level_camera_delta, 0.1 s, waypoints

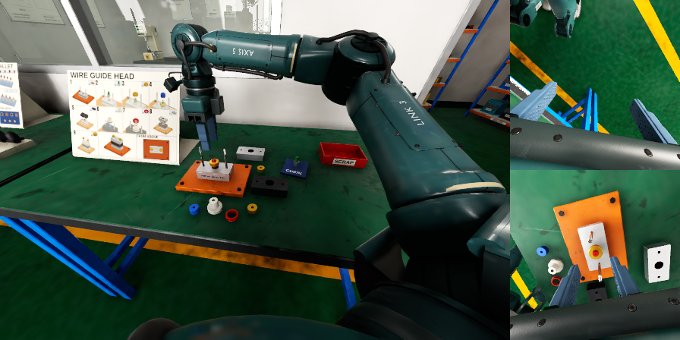R -121 213 412, 0 100 0, 15 0 99, 46. L -452 104 -61, 0 100 0, -88 0 -47, 110. Base. Head -28 37. Camera 345, 0 60 80, 100 0 0

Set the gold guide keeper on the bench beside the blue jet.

R502555500499500500500 L500500500 B500500500 E501500
